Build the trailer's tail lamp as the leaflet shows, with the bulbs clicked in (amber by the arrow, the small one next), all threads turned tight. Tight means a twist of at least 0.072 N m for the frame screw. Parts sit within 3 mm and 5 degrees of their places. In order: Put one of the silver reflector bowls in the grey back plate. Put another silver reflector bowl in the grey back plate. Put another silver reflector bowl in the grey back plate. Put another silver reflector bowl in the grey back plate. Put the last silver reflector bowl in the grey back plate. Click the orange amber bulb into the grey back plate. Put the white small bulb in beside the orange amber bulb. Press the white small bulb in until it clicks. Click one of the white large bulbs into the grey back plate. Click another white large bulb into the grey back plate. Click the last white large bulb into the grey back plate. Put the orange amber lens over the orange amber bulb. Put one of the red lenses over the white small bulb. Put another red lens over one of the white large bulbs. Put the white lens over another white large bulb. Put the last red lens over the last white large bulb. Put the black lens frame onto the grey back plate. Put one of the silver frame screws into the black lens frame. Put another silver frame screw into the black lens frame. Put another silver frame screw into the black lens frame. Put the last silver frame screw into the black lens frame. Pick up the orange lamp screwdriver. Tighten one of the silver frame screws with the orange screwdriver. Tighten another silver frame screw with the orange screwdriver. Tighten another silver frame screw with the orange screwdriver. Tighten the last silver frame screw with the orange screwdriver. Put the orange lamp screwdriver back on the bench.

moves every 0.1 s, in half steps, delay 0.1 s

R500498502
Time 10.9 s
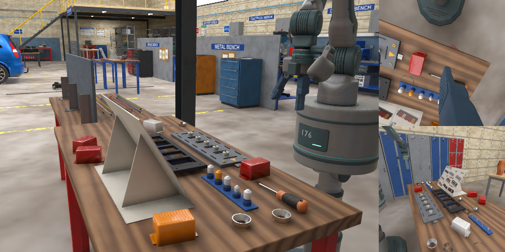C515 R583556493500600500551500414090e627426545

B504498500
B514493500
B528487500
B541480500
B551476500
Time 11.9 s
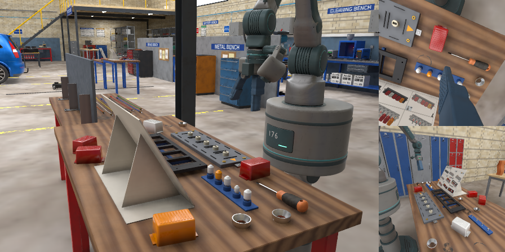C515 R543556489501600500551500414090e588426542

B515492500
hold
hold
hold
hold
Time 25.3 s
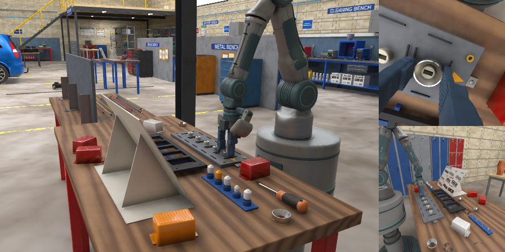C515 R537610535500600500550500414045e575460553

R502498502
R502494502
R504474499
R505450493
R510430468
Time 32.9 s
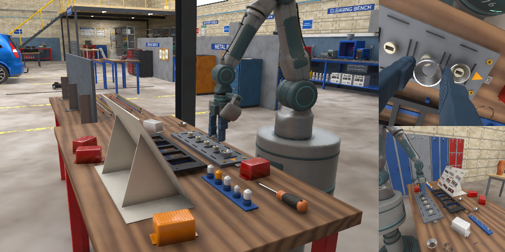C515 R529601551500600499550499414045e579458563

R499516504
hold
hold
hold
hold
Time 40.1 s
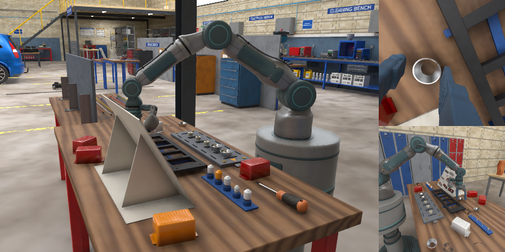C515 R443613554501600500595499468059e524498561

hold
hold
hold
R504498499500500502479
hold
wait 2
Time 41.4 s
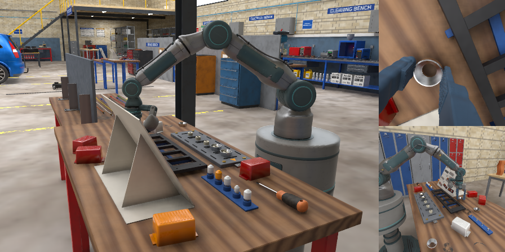C515 R443611554500600500595500468045e524498561

R565420530500514500500
R593440541500518500500
R611468550500522498500
R618486555500524498500
R620494554500526498500
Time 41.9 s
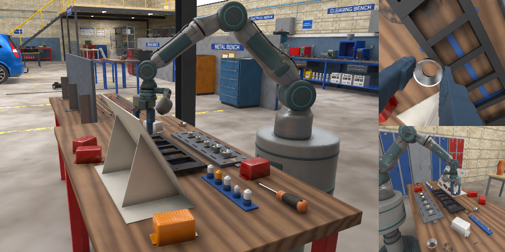C515 R460596562500600500590500456045e540480566

R620498554502528498500
R620498554502526498500
R621498556500526498500
R618502555500524498500
R612506552502522498500
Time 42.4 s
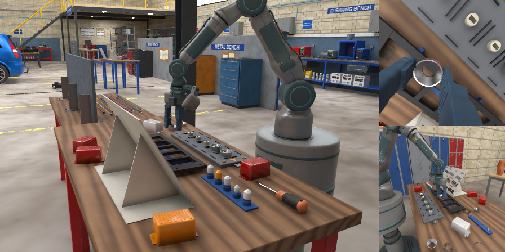C515 R492596577500600499576500435045e562464573

R598516544502518498500
R580524535502514498500
R556532524502510498500
R529534513502506500500
R513528504500504500500
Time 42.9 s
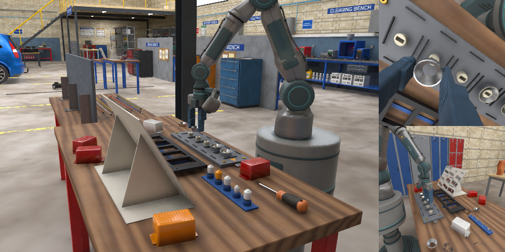C515 R512602586501600500567499426045e568462576

hold
hold
hold
R502500500
R500502500502500500500
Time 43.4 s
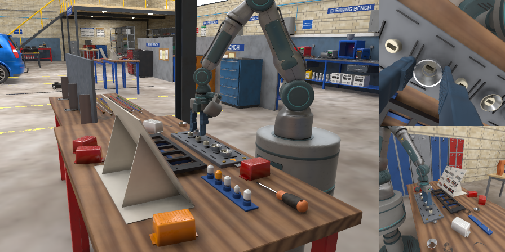C515 R513605586501600500566499425045e566463577

R500506500
R502506500
R504508499
R504508499
R504508499
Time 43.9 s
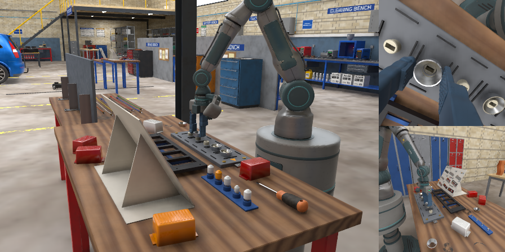C515 R513607586501600500566500425045e564464577

R502508498
R504508497
R504508499
R504508499
R504508499
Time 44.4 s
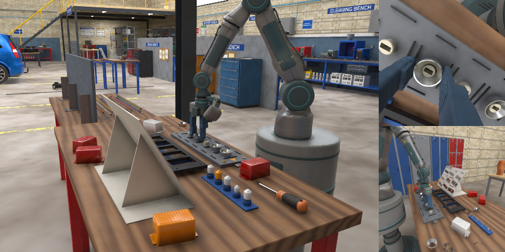C515 R513609586500600501566500425045e562465577

R504506499
hold
R502498500
hold
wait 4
R504498499500500500510
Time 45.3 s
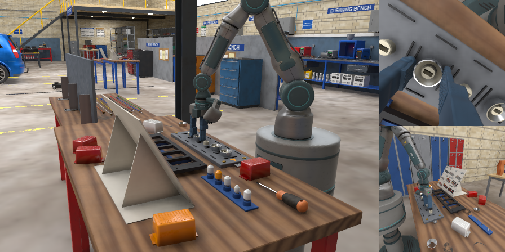C515 R513610586501600500566500425045e561465577

R504498499500500500508
hold
hold
R502490500
R504472497
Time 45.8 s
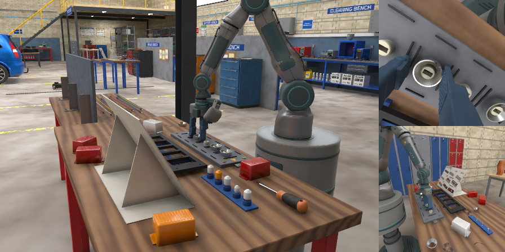C515 R513610586501600500566500425053e561465577

R503450504500500502500
R497430525
R488426555
R478446588
R471470612
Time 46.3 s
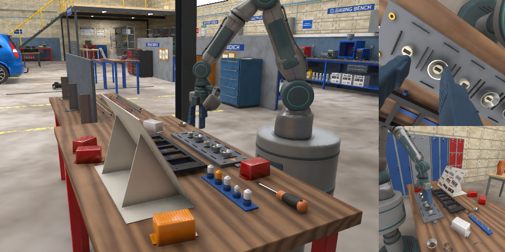C515 R511596596500600500566500425053e572461579

R469488622
R469496626
R471498624
R469500624
R469500624
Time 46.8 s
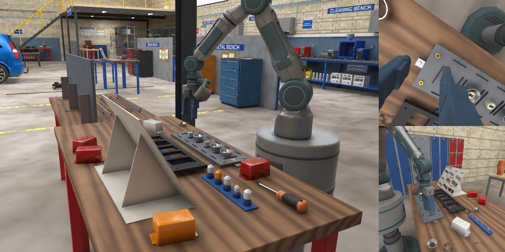C515 R502594627500600499566499425053e564466593

R471504624
R472508617
R473514605
R480524585
R486530564
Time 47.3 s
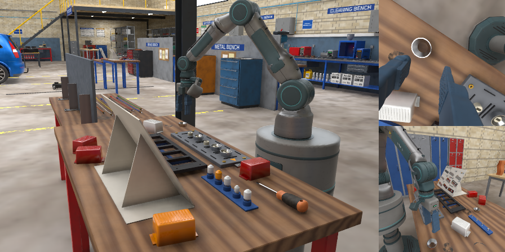C515 R495596652500600499566499425053e557474606

R493534536
R497530515
R500518502
hold
R504498499
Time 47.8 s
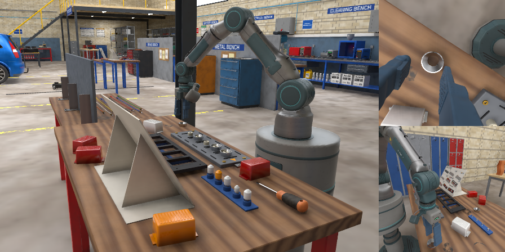C515 R493603659500600500566500425053e553481612

hold
R504498499500500500506
R506508499
R512524500
R512538500
R508544500
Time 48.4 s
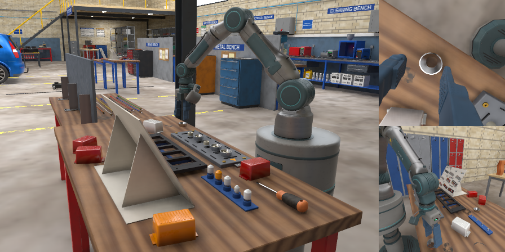C515 R494606659500600500566500425059e552482613

R502538502
R500526502
R500510502500500502500
R502502500
hold
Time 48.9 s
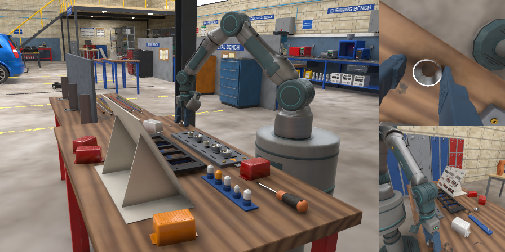C515 R495614660500600500566500425059e549485615

hold
R502498500500500500480
hold
hold
hold
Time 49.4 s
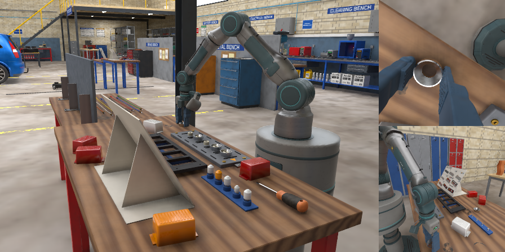C515 R495614660500600500566500425045e549485616

R502488500
R502466500500500500493
R504440489500500500504
R511420461
R516418426
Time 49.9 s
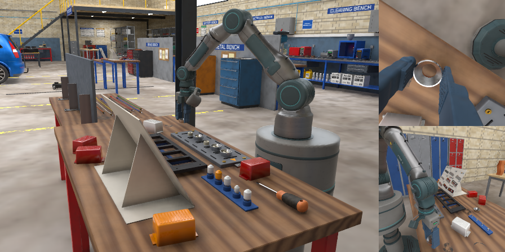C515 R495605657500600500566500425045e554480611

R520438394
R522464373
R525486365498500500500
R525496365
R526504369
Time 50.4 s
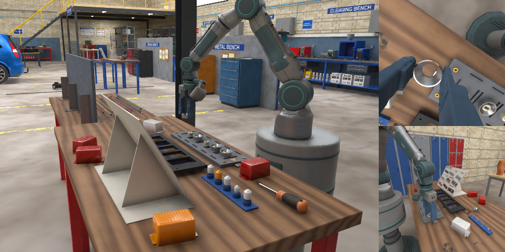C515 R500596630499600501566501425045e561469597

R526510379
R521522398
R515530422
R509536453
R506532478
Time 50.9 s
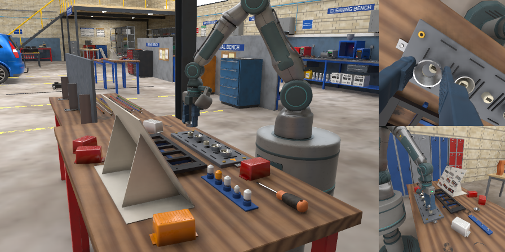C515 R504601604500600501566501425045e564465585

R503518493
R504506497
R504498499
hold
hold
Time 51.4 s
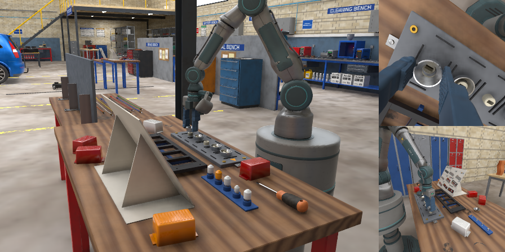C515 R505605603500600500566500425045e561466585

R502500500
R500504500
R500506500502500500500
R502506500
R502506500
R504508499
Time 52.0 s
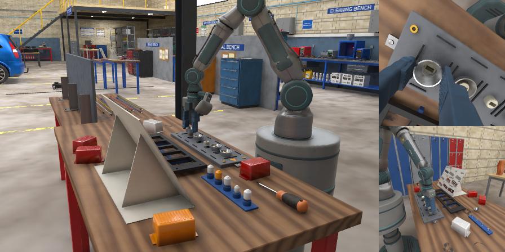C515 R504606603500600501566501425045e560467585

R502508500
R504508499
R504506499
R504506499
R502506500
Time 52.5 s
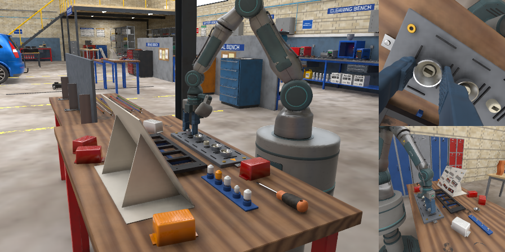C515 R504609603500600501566501425045e558468585

R502508500
hold
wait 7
R504498499500500500510
R504498499500500500507
hold
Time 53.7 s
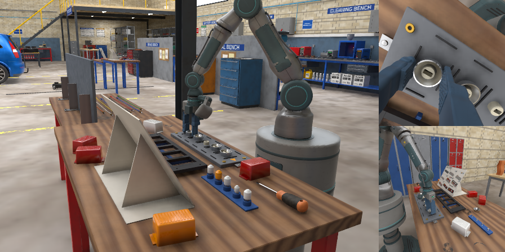C515 R504610603500600501566501425045e557469586

hold
R502490500
R504468497
R495442495
R466424490
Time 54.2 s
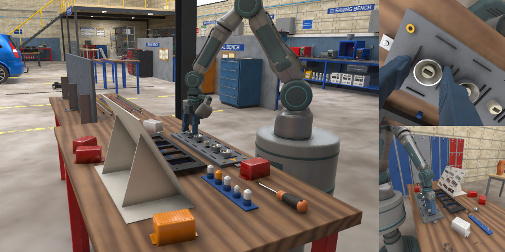C515 R504608603500600501566500425052e558468585

R426428488
R389450485
R370476480
R361492478
R361496478
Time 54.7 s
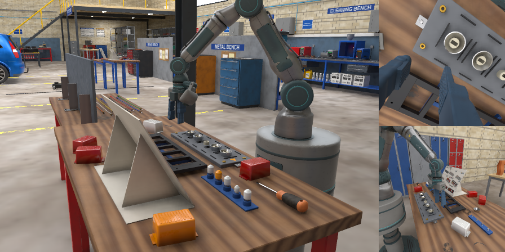C515 R481595599501600501566500425052e550472582

R364498479498500502500
R364498479
R362500480
R362500480
R366504479
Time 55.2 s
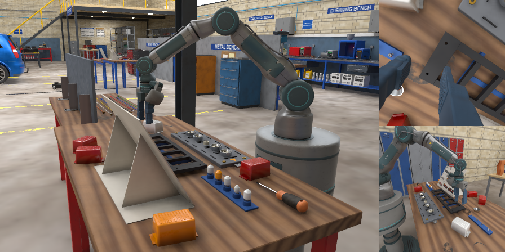C515 R446594595501600500566499425052e528493581

R376510481
R397522483
R422532487
R456536492
R481534498
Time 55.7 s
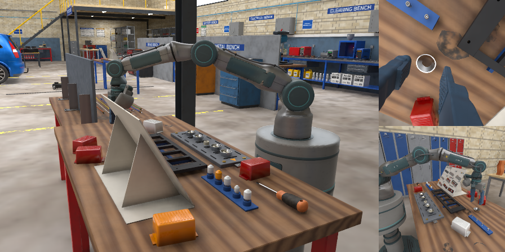C515 R419599591501600500566499425052e512523580

R498518500
hold
R502496500
hold
hold
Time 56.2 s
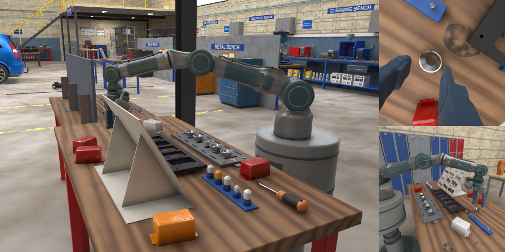C515 R417603591500600500566500425052e511524580

R509514502500500500507
R511530504
R511542504
R507542503
R504534501
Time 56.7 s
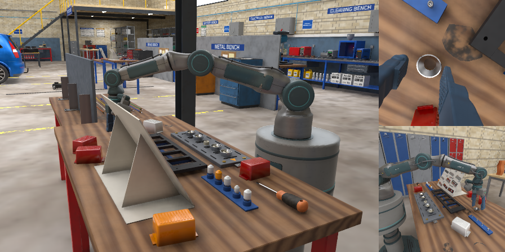C515 R418610591500600500566500425059e511526580

R500522502
R500506502
R502500502
hold
hold
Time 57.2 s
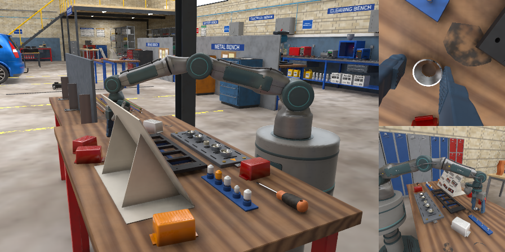C515 R418614592500600500566500425059e510528581

R504496499500500502479
hold
hold
hold
hold
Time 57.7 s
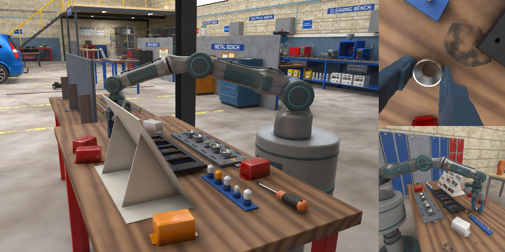C515 R418614592500600500566500425046e510527581

hold
R504484499
R504460499
R518434497500500500500
R541416490
R572422484
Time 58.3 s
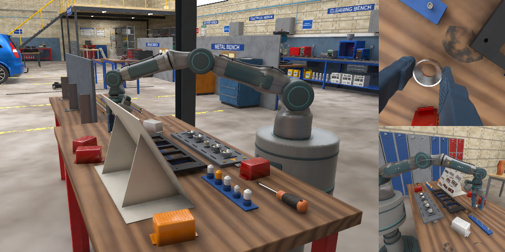C515 R421604591500600500566500425046e514517580

R599442477
R619470473500500498500
R629484471
R631494471
R631496471
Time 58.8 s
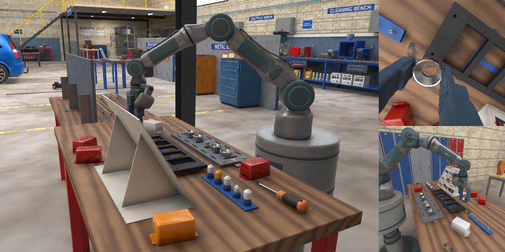C515 R446596586499600500566501425046e529491577

R631498471
R633498470
R633498470
R631496471
R631496471
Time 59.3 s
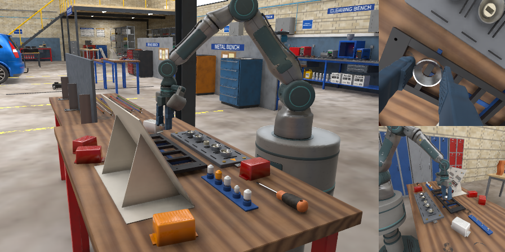C515 R479596578499600500566501425046e550472573

R631498471
R629502471
R621506473
R609514475
R590522479
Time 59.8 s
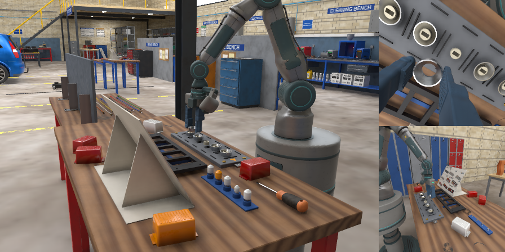C515 R510597571499600501566501425046e570461570

R564530486
R535534491
R516528497
R504514499
hold
